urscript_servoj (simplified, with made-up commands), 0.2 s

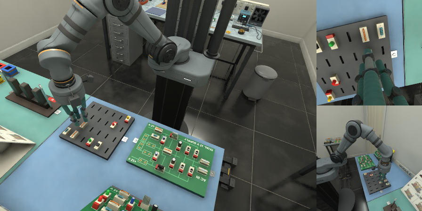R joints 9 23 34 99 -15 55 -77, 543 -225 875, -1 0 -100, 51 -86 0, 26. Torso joints 709. Base. Camera 843 193 1466, -65 -20 -73, -39 92 9
servoj([0.1542, 0.3938, 0.6009, 1.7205, -0.2587, 0.9626, -1.3353])
rq_move(203)
set_torso([0.709])
set_base([0.000, 0.000, 0.0000])

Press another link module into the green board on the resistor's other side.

servoj([0.1506, 0.3995, 0.6062, 1.7294, -0.2541, 0.9425, -1.3281])
set_base([0.000, 0.000, -0.0001])
